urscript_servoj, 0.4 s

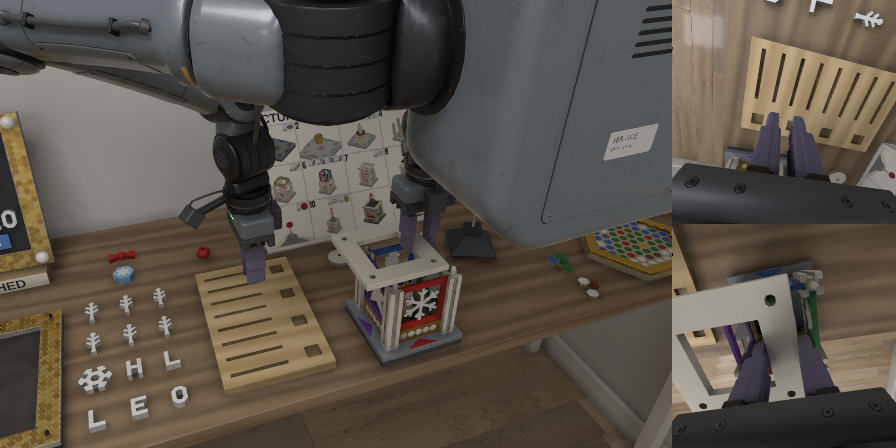R joints 88 10 -116 118 -67 -14 16, 292 -29 192, 0 0 -100, -1 -100 0, 32. L joints 91 51 -124 125 -62 -18 69, 327 248 183, 0 0 -100, 100 -1 0, 14. Torso joints 675. Base. Camera -377 420 749, 76 -34 -55, -40 -92 2
servoj([1.5306, 0.1708, -2.0237, 2.0571, -1.1767, -0.2426, 0.2857]) # right
rq_move(168) # right
servoj([1.5871, 0.8902, -2.1626, 2.1834, -1.0746, -0.3068, 1.2022]) # left
rq_move(217) # left
set_torso([0.675])
set_base([0.000, 0.000, 0.0000])

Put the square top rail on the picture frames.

servoj([1.5364, 0.2784, -2.0555, 2.1235, -1.1566, -0.2797, 0.2343]) # right
rq_move(202) # right
servoj([1.5876, 0.8922, -2.1631, 2.1857, -1.0751, -0.3078, 1.2022]) # left
set_base([0.000, 0.000, -0.0002])
